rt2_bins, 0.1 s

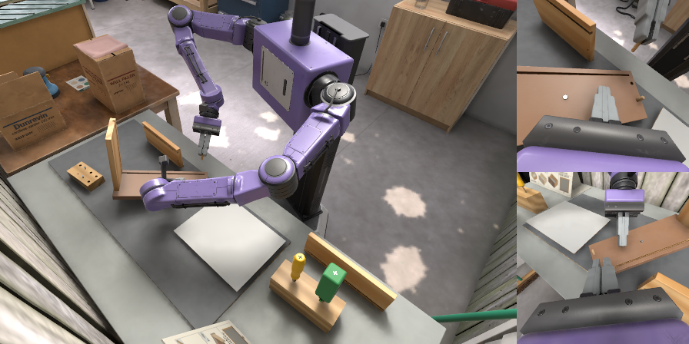R 415 14 872, 50 68 -53, 85 -50 16, 6. L 521 68 822, -45 -63 -63, -81 58 -1, 0. Base. Camera 644 773 1624, -35 -58 -74, -88 48 4

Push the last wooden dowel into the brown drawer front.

0 126 130 126 128 128 128 255 128 128 128 128 128 128 255 128 128 128
